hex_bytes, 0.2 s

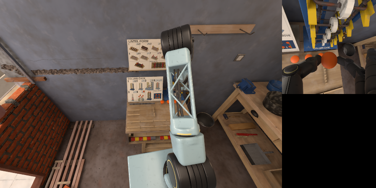R 394 804 803, 26 84 47, 97 -23 -12, 36, tips 0 -30 175, 30 107 171, 0 29 177, -30 94 176. Base. Camera 1078, 0 74 67, 100 0 0

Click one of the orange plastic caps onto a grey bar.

9017F45E87937B9858DC8800800800800800800800800800800800800800800800
